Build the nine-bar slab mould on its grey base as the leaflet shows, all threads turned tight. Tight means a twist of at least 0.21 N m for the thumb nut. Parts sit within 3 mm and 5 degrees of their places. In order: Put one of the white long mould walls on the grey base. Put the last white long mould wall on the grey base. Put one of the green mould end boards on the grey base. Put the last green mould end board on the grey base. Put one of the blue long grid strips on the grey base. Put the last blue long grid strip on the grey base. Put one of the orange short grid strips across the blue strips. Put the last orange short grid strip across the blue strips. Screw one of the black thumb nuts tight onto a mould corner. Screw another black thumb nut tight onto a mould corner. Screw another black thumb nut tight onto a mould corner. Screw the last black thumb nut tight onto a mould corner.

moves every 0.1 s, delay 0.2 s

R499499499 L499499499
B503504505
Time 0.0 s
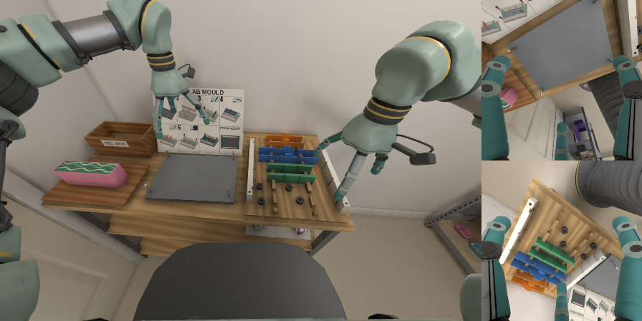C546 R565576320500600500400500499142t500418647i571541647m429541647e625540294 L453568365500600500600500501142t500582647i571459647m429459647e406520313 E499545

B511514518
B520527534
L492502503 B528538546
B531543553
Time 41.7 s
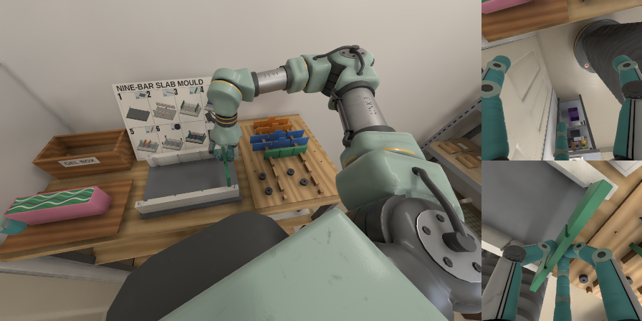C551 R488607346493600498598507519007t500484646i506507643m494507643e562541354 L399561264500600500588500547142t500582647i571459647m429459647e364524207 E472550

Ri492489493
Ri490491493m510491493
hold
hold
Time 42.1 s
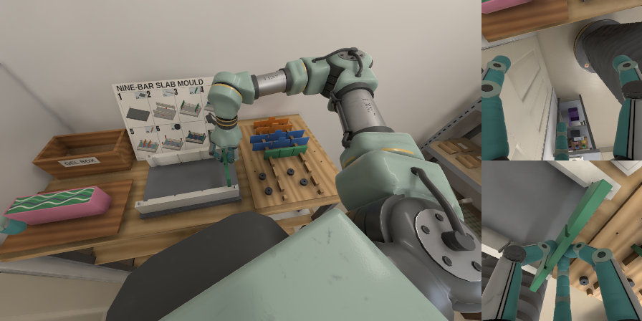C551 R488608346493600498598507519007t500484646i506506643m494506643e562542354 L399561264500600500588500547142t500582647i571459647m429459647e364524207 E472550

R501505499500500501500
R501513499
R501520500500500502500
R501523500
R501523500
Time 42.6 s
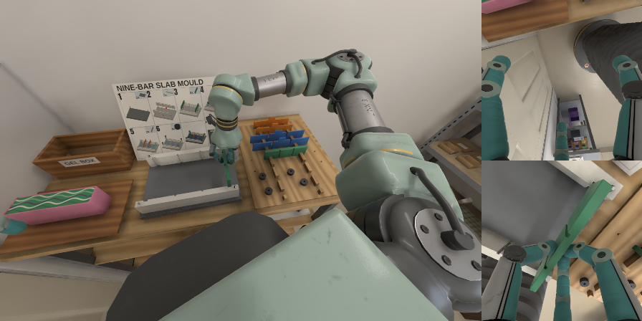C551 R488610346493600498598508519007t500484646i506507643m494507643e562543354 L399561264500600500588500547142t500582647i571459647m429459647e364524207 E472550

R501521499
R501514499
hold
hold
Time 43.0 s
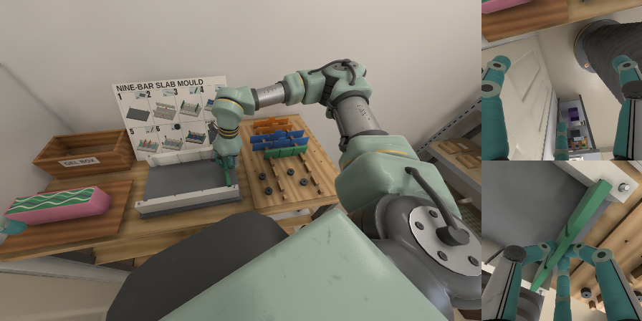C551 R488618346491600498598509519007t500484646i506507643m494507643e562548354 L399561264500600500588500547142t500582647i571459647m429459647e364524207 E472550

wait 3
Rt500512494i493493494m507493494
R501499499t500500498i505500500m495500500
R501498499t500486500i519508503m481508503
R501495499t500482501i524510504m477510504
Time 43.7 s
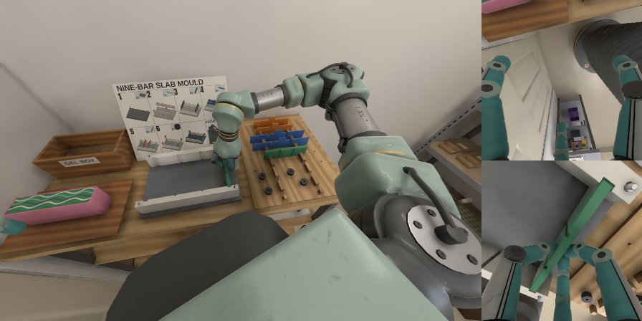C551 R488620346491600498598509519007t500484646i506507643m494507643e562549354 L399561264500600500588500547142t500582647i571459647m429459647e364524207 E472550

R501483499t500483501i522510503m478510503
R503471500500502500500t500492501i511506501m489506501
R511460503500507499500i504502500m496502500
R519457506499514499500
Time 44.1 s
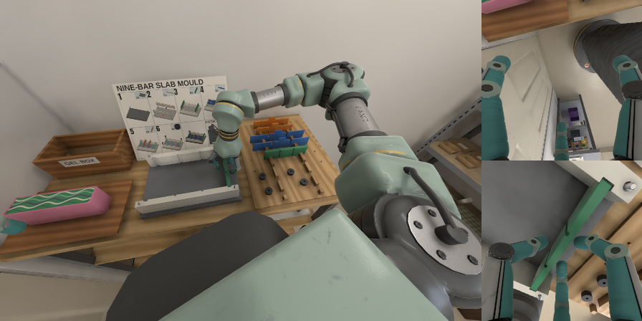C551 R488619346491600498598509519047t500467646i527515647m473515646e563548354 L399561264500600500588500547142t500582647i571459647m429459647e364524207 E472550

R527467509499520499500
R532481511498523498500
R534493512498525498500
R534497512498525498500
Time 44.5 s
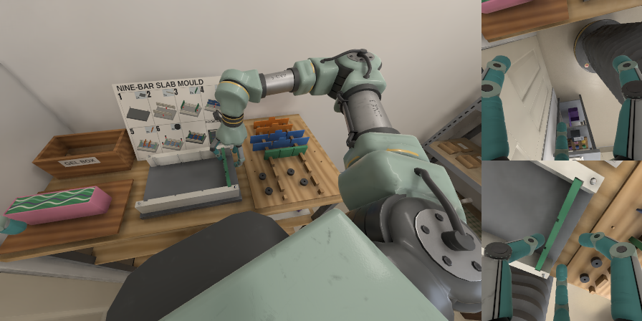C551 R493606348492600499599508507055t500465647i531517647m469517646e568542353 L399561264500600500588500547142t500582647i571459647m429459647e364524208 E472550

R534499512499525498500
R534499512499525498500
R534499512499526498500
R534499512499526498500
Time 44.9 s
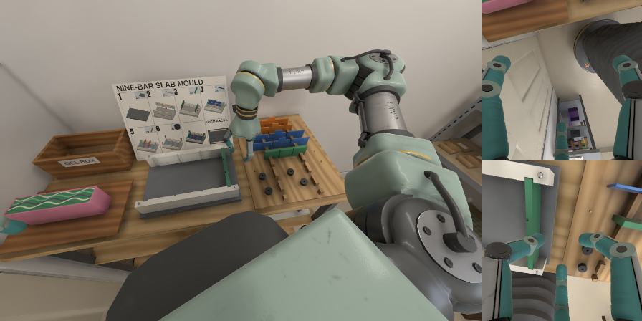C551 R504605352494600498598506479055t500465647i531517647m469517646e578542349 L399561264500600500588500547142t500582647i571459647m429459647e364524207 E472550

R534499512499526498500
R534499512499525498500
R534499512500525498500
R534499512500525498500
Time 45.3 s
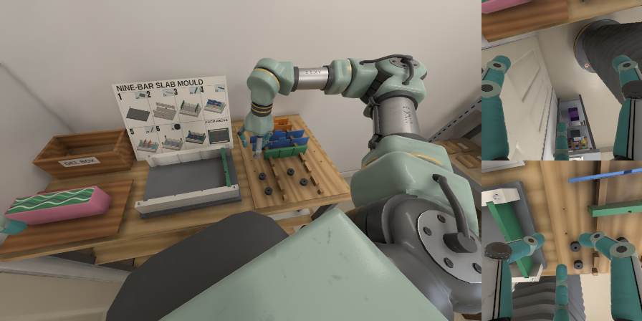C551 R515605356495600499587504451055t500465647i531517647m469517646e587543346 L399561264500600500588500547142t500582647i571459647m429459647e363524208 E472550

R534499511500525498500
R534499511500526499500
R534499512500526499500
R534499512500526499500
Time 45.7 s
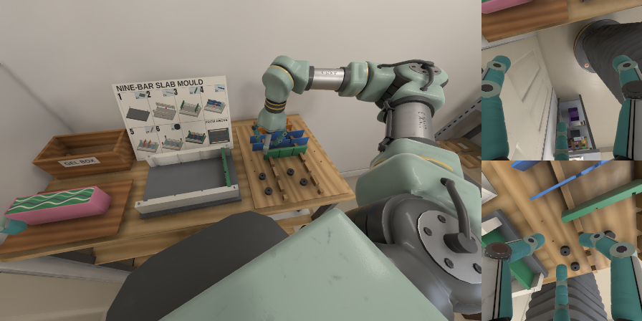C551 R526605360497600499570502429055t500465647i531517647m469517646e595544341 L399561264500600500588500547142t500582647i571459647m429459647e363524208 E472550

R534499512500525498500
R534500512500525498500
R533506511500525498500
R531514510500523499500
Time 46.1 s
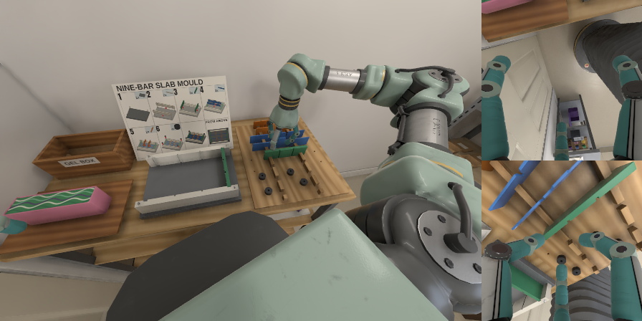C551 R537605364498600500546501411055t500465647i531517647m469517646e602546336 L399561264500600500588500547142t500582647i571459647m429459647e363524208 E472550

R523522507500518499500
R514526504
R507520501500505499500
hold
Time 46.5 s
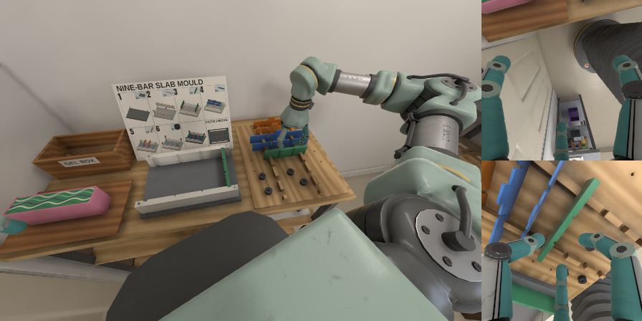C551 R547609368499600500521500402055t500465647i531517647m469517646e608548332 L399561264500600500588500547142t500582647i571459647m429459647e363524208 E472550

hold
hold
hold
hold
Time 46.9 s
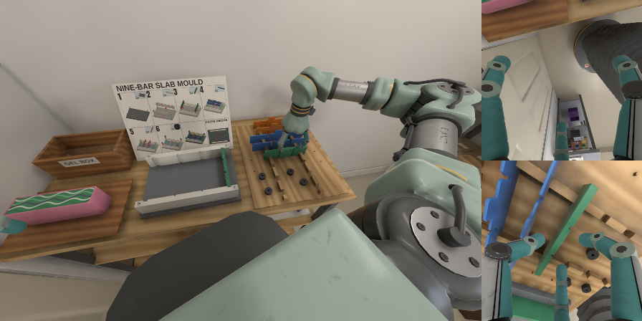C551 R548614369500600500517500401055t500465647i531517647m469517646e608550331 L399561264500600500588500547142t500582647i571459647m429459647e363524208 E472550

R500506499t500505500i496498500m503498500e497499502
R499514499t500513500i489494500m510494500e497501503
R499520499t500513500m510494500
R499521499t500513500i489494500m510494500
R500517499t500513500i489494500m511494500
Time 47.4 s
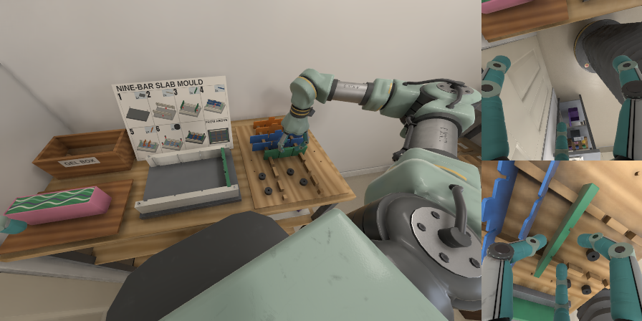C551 R548615369500600500517500401051t500467647i529516647m471517646e608550331 L399561264500600500588500547142t500582647i571459647m429459647e363524208 E472550

R500510499t500506500i489494500m511494500
R501505499t500504500i495497500m505498500
Rt500504498i499499499m501499499
Rt500510496i494495496m506495496
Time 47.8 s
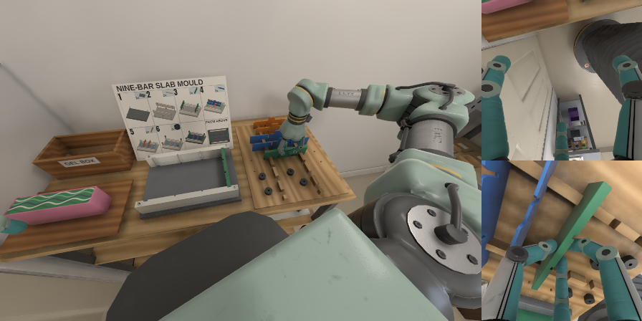C551 R548622369500600500517500401018t500484648i515509647m485509647e607552332 L399561264500600500588500547142t500582647i571459647m429459647e363524208 E472550

Rt500515493i487491492m512491492
Rt500518490i483488488m517488489
Ri486488490m514489491
Rt500517491i491488492m510489492
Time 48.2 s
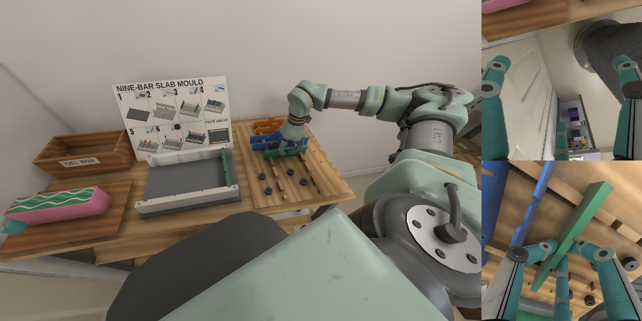C551 R548623369500600500517500401014t500485647i512508646m488508646e607552332 L399561264500600500588500547142t500582647i571459647m429459647e363524208 E472550

R500498498i492488493m508488493
Ri493487493
hold
Ri493487493m507487493
R500496498
R500485498
R500471498t500518491i494487494m506487494
R497452498500499500500
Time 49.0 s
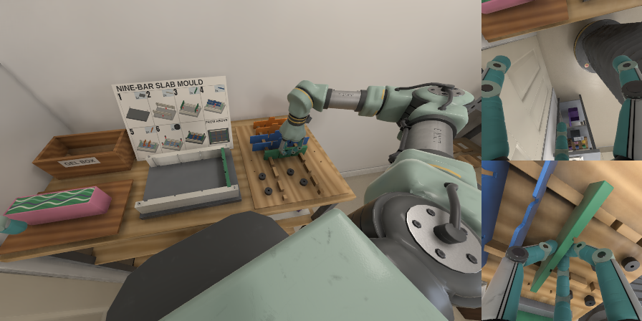C551 R548623369500600500517500401008t500485647i507507644m492507644e607552332 L399561264500600500588500547142t500582647i571459647m429459647e363524207 E472550

R492441496500497500500
R477440493500492500500t500519490i495486494m505487494
R461449488500486501500
R446466484500480500500
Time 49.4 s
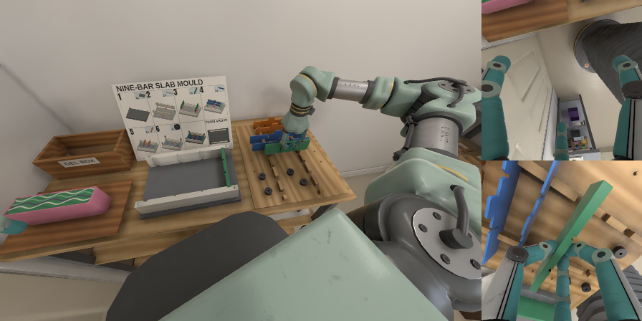C551 R547611368500600500518500402008t500484647i507507644m492507644e608549331 L399561264500600500588500547142t500582647i571459647m429459647e363524207 E472550

R437481481500477501500t500518491i488490491m512491491e455484530
R432492479500475500500e450485531
R431497478500475501500
R431498478500474501500
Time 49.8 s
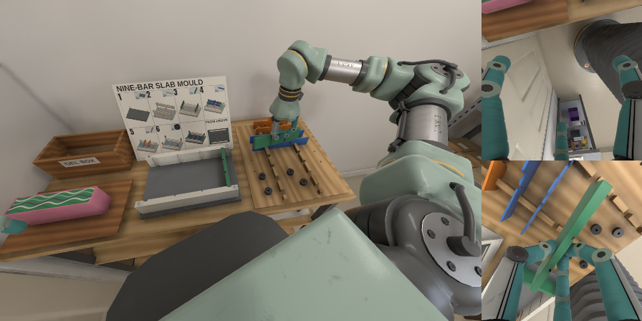C551 R535598365500600500533500406008t500484647i507507644m492507644e598543339 L399561264500600500588500547142t500582647i571459647m429459647e363524208 E472550

R431499478500475501500
R431498479500475501500
R430499479500475502500
R430499479500474502500
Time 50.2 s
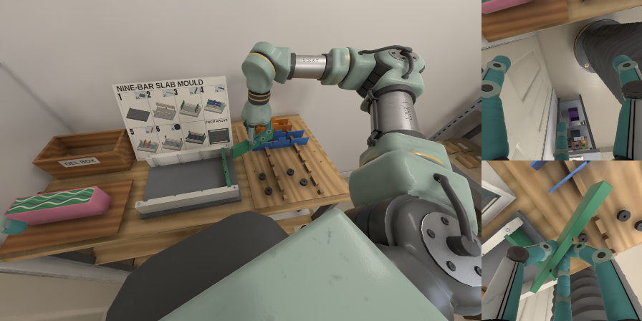C551 R513598359499600500559500419007t500485647i506508644m494508643e580539348 L399561264500600500588500547142t500582647i571459647m429459647e363524207 E472550

R431499478500474502500
R431498479501475502500
R432498479501475501500
R432498479501475501500
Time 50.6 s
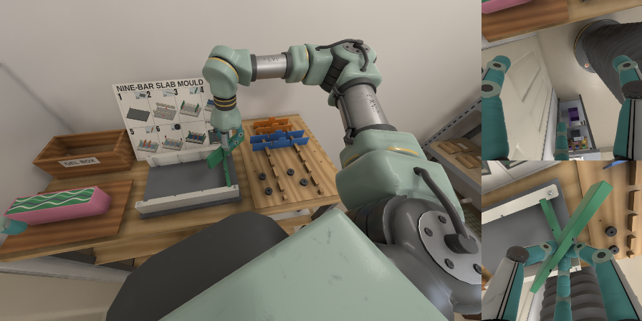C551 R487598351498600499582501442007t500485647i506508644m494508643e558538354 L399561264500600500588500547142t500582647i571459647m429459647e364524207 E472550

R432499479501475501500
R432499479500475502500
R432499479500475502500
R432498479501474502500
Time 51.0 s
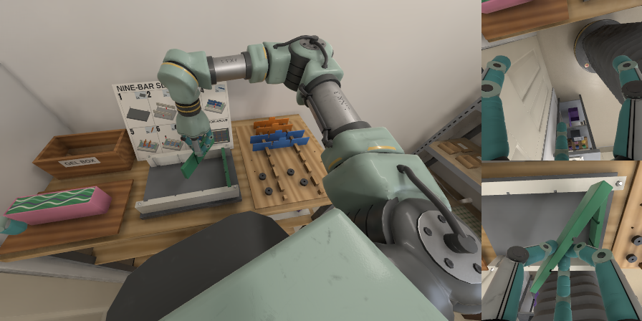C551 R464597345498600500595502468007t500485647i506508644m494508643e535536354 L399561264500600500588500547142t500582647i571459647m429459647e364524207 E472550

R432499479501474502500
R435504479501475502500
R440512481501478502500
R455520486501483501500
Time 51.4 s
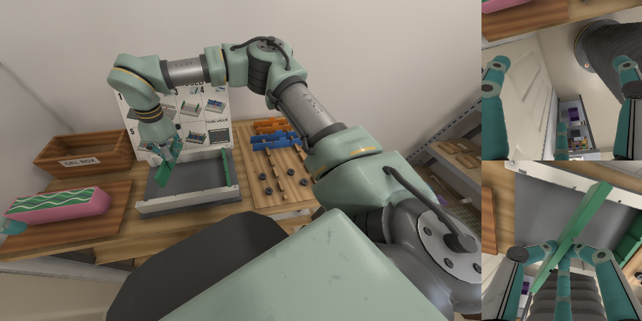C551 R441598338497600499600503496007t500485647i506508644m494508643e513535348 L400561264500600500588500547142t500582647i571459647m429459647e364524207 E472550

R473523491501490501500
R488517496501495501500
hold
R501502499
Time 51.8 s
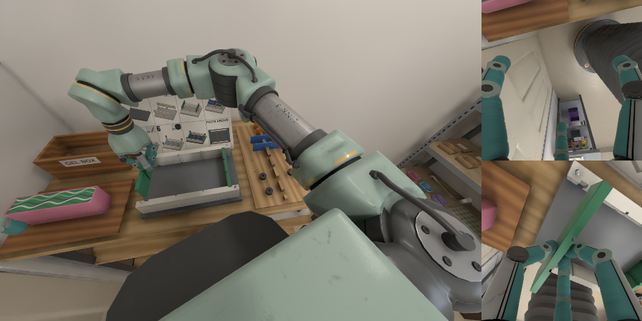C551 R424603334496600499598504517007t500485647i506508644m494508643e497539340 L400561264500600500588500547142t500582647i571459647m429459647e364523208 E472550

hold
hold
hold
R502499500500500502500
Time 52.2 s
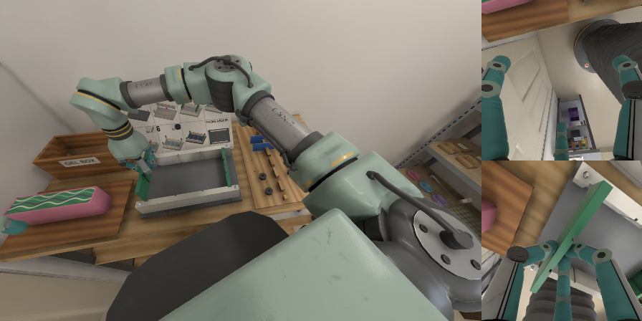C551 R423606333496600499598505519007t500485647i506508644m494508643e496541340 L400561264500600500588500547142t500582647i571459647m429459647e364523208 E472550

R502499500
R502500500501500503500
R501501499
R501502499
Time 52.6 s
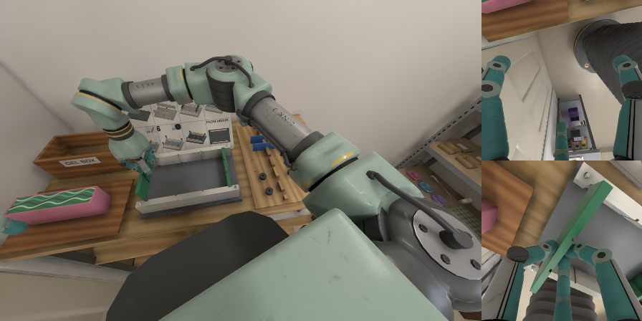C551 R423606333494600499598506519007t500485647i506508644m494508643e497541340 L400561264500600500588500547142t500582647i571459647m429459647e364524208 E472550

R501504498
R501505499
R502505499
hold
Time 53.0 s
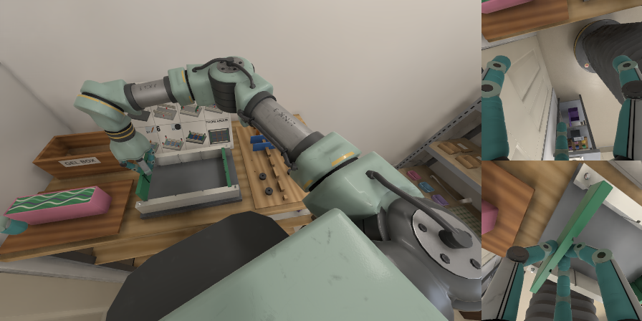C551 R423607333493600500598507519007t500485647i506508644m494508643e497542341 L400561264500600500588500547142t500582647i571459647m429459647e364524208 E472550

hold
hold
hold
hold
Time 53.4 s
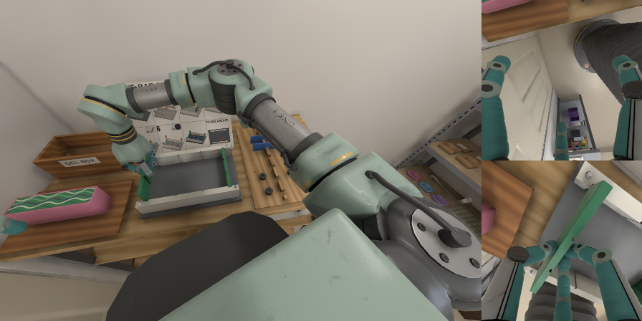C551 R423609333493600500598507519007t500485647i506508644m494508643e497543341 L400561264500600500588500547142t500582647i571459647m429459647e364524208 E472550

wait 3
R502505499
R502512500
R502520500
R502523500
R502523499
R502520499
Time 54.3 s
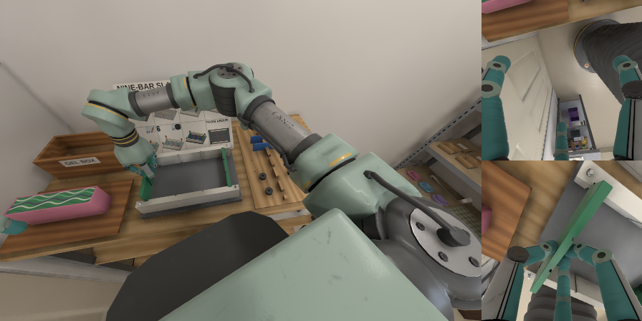C551 R423612333493600500598507519007t500485647i506508644m494508643e497545341 L400561264500600500588500547142t500582647i571459647m429459647e364524208 E472550

R502514499
hold
hold
hold
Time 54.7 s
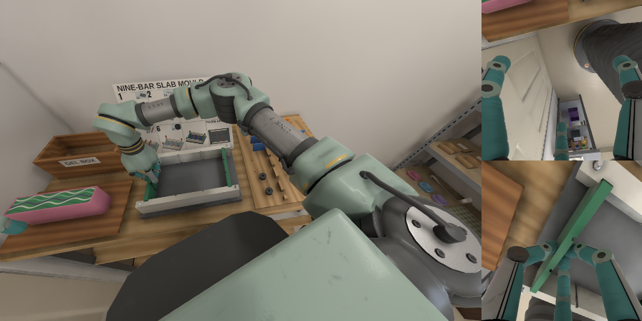C551 R423620333493600500598507519007t500485647i506508644m494508643e497550341 L400561264500600500588500547142t500582647i571459647m429459647e364524208 E472550

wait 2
Rt500514493i491491493m508492494
R501498499t500504496i501497498m498497499
R501497499t500492499i513504502m487504502
R501494499t500488500i517506503m484506503
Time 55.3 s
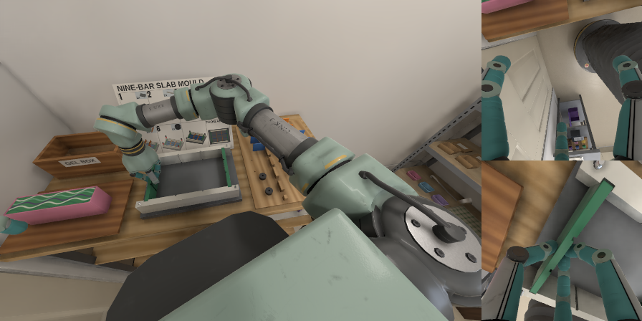C551 R423620333493600500598507519007t500485647i506508644m494508643e497550341 L400561264500600500588500547142t500582647i571459647m429459647e364524208 E472550

R503483500t500488500i518506503m482506503
R507471501500502500500t500494501i510504502m490504502
R520461507500507500500i503501500m497501501
R534458513499512500500e532477516
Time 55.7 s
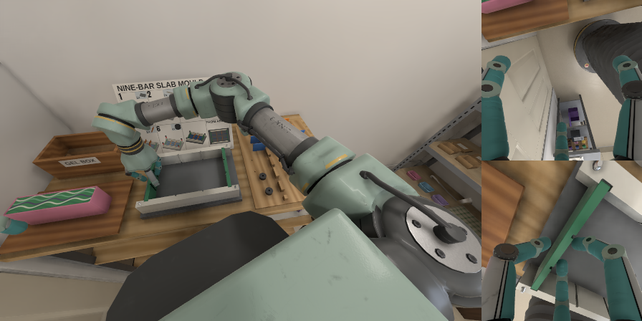C551 R423618333493600500598507519037t500473646i523513646m477513646e497549341 L400561264500600500588500547142t500582647i571459647m429459647e364524208 E472550

R551467520499518499500i499500500e545484522
R562480524498522499500
R568491527498524499500
R569497527498525499500
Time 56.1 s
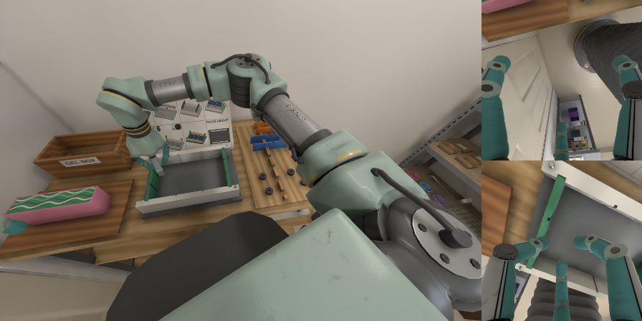C551 R434606338493600501600507505039t500473647i524514646m476513647e506542346 L400561264500600500588500547142t500582647i571459647m429459647e364523208 E472550

R570498527498526499500
R570499527498526498500
R570499527498526498500
R570499527499525498500
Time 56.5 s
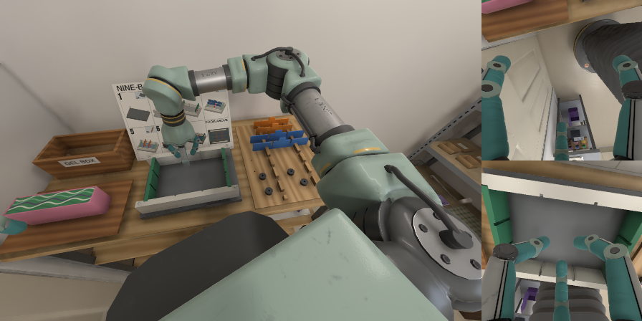C551 R456605347494600500597506476039t500473647i524514647m476513647e527541353 L400561264500600500588500547142t500582647i571459647m429459647e364524207 E472550

R570499527499525498500
R570499527499525498500
R570499527499526499500
R570499527499526499500
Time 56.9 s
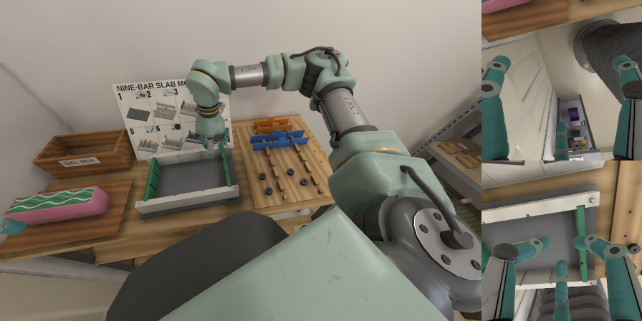C551 R479605356496600500586504450039t500473647i524514647m476513647e549542355 L399561264500600500588500547142t500582647i571459647m429459647e364524207 E472550

R570499527499526499500
R570499527499525498500
R570499527499525498500
R570499527500525498500
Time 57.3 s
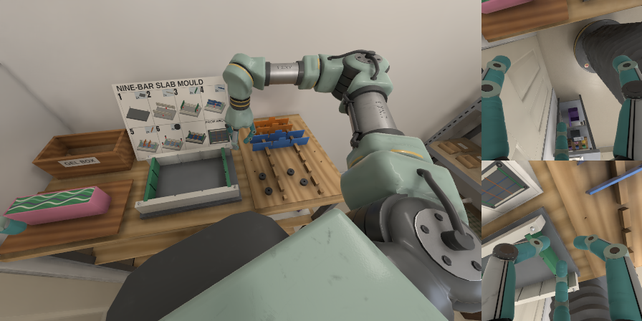C551 R501605365497600500568502427039t500473647i524514647m476513647e570543352 L399561264500600500588500547142t500582647i571459647m429459647e364524207 E472550

R569499527500526498500
R569499527500525498500
R568502526500525498500
R564507524500523499500
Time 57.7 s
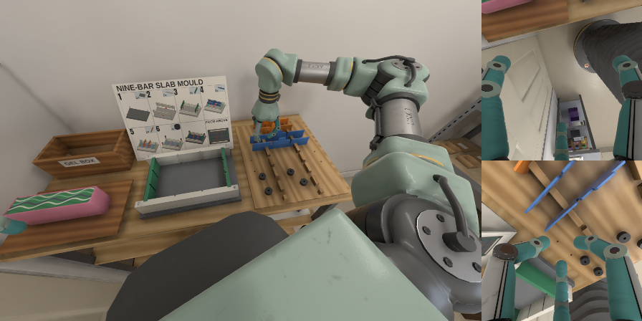C551 R524605374498600500544501410039t500473647i524514647m476513647e588544345 L399561264500600500588500547142t500582647i571459647m429459647e363524207 E472550

R549514518500518499500
R533519512500512499500
R517515506
hold
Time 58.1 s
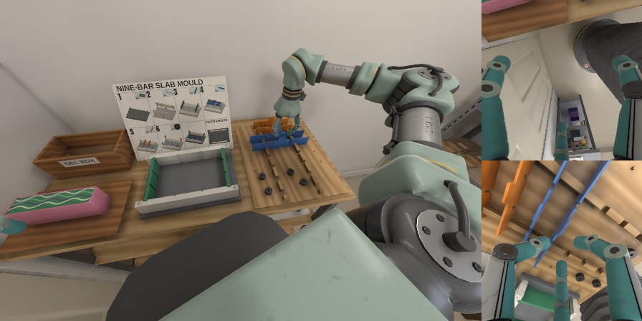C551 R543608382499600500521500402039t500473647i524514647m476513647e599546339 L399561264500600500588500547142t500582647i571459647m429459647e363524208 E472550

hold
hold
hold
hold
R500499499
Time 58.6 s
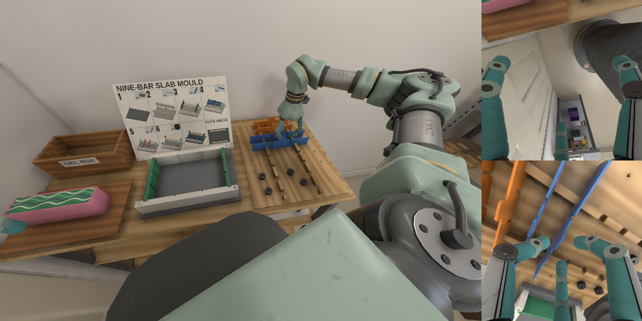C551 R546611383500600500518500402039t500473647i524514647m476513647e601548337 L399561264500600500588500547142t500582647i571459647m429459647e363524208 E472550

R499499499500501500500
R498499499
hold
hold
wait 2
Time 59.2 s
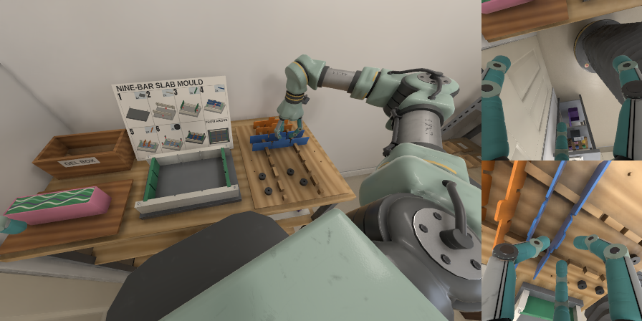C551 R546611383500600500517500401039t500473647i524514647m476513647e600548338 L399561264500600500588500547142t500582647i571459647m429459647e363524207 E472550

R500505498t500506500i496497500m505498500
R500512498
R500517498t500506500i495497500m505497500
R500518499t500506500i495498500m505497500
R500513499t500506500i495498500m505497500
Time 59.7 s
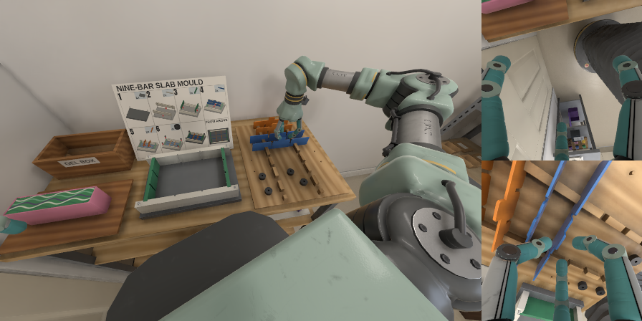C551 R546613383500600500517500401032t500477647i521512647m479512647e600549338 L399561264500600500588500547142t500582647i571459647m429459647e363524208 E472550

R500508499t500506500i495497500m505497500
Rt500506500i495497500m505497500
R500501499t500506500i495497500m505497500
R500499499t500506500i495497500m505497500
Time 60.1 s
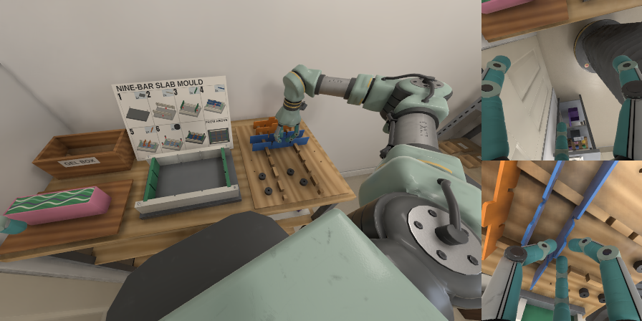C551 R546618383500600500517500401019t500484647i516509647m485509647e600551338 L399561264500600500588500547142t500582647i571459647m429459647e363524207 E472550

Rt500506500i495497500m505497500
Rt500501499i497498499m506497499
Ri500499499m506496499
Rt500505498i497498498m503497498
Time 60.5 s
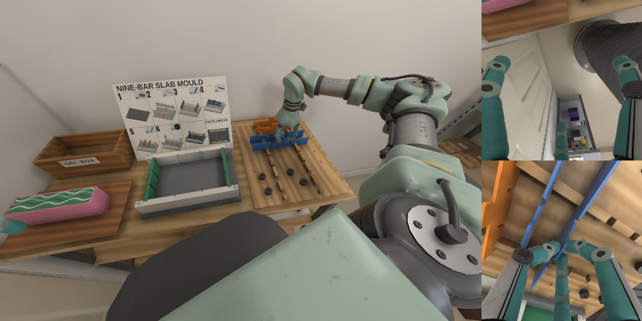C551 R546618383500600500517500401008t500490648i511507648m489507648e600551338 L399561264500600500588500547142t500582647i571459647m429459647e363524208 E472550

Rt500511495i491494495m507495495
Rt500516493i485491492m512491491
R500499498t500518491i483488489m516488488
Rt500517491i486488490
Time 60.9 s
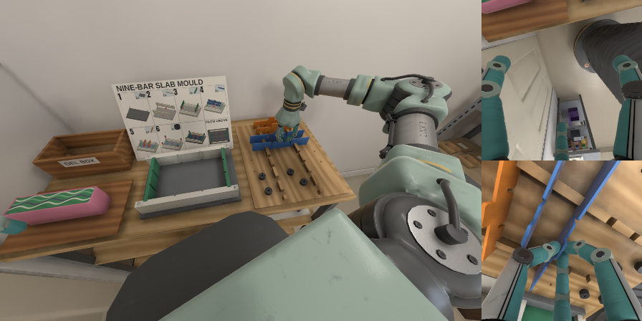C551 R546618383500600500517500401005t500489648i510506647m493506647e600551338 L399561264500600500588500547142t500582647i571459647m429459647e363524207 E472550

R500496498m515487489
R500486499
R500473499m514487489
R498456498
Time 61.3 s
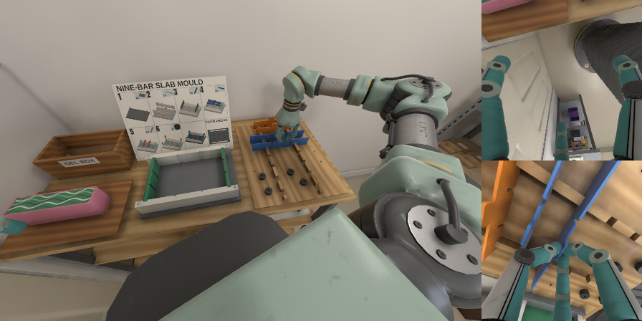C551 R546618383500600500517500401001t500491647i506506646m494506646e600551338 L399561264500600500588500547142t500582647i571459647m429459647e363524207 E472550

R494444496
R482441491i485489489m516488488
R468448486501500500500
R453463480501499500500e473480515
